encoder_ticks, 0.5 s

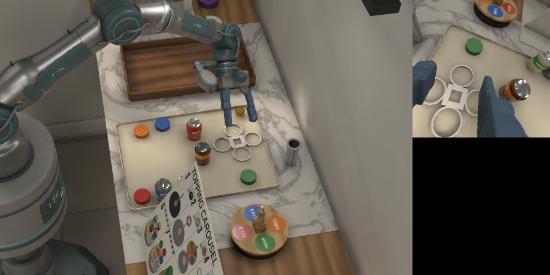R joints -43 60 67 -41 77 -58, 604 315 107, 25 -64 -72, -88 -46 10, 60. Torso joints 246. Base. Camera 806 -996 1589, -13 63 -76, 97 23 3
1561,2727,2813,1577,2919,1384,60,246,0,0,2048

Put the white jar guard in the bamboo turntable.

1559,2738,2809,1579,2912,1391,60,246,0,0,2048
